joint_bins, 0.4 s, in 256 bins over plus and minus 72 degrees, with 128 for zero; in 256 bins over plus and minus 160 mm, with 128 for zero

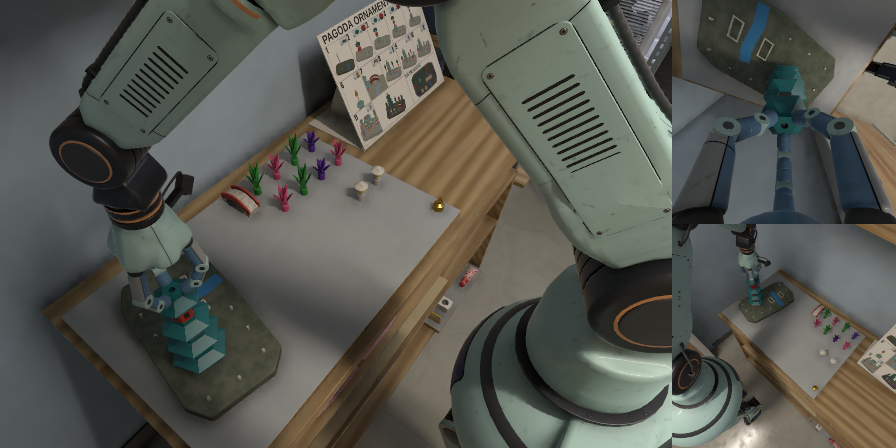R joints -26 32 99 0 45 -145, 465 239 990, 1 3 -100, -99 15 0, 20, tips 0 -17 147, 16 9 146, -16 10 147. Torso joints 322. Base. Camera 73 374 1516, 40 -52 -75, -79 -61 0

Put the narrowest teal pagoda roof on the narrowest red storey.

128 130 129 128 125 128 11 128 125 130 131 130 130 124 130 130 128 128 128 128
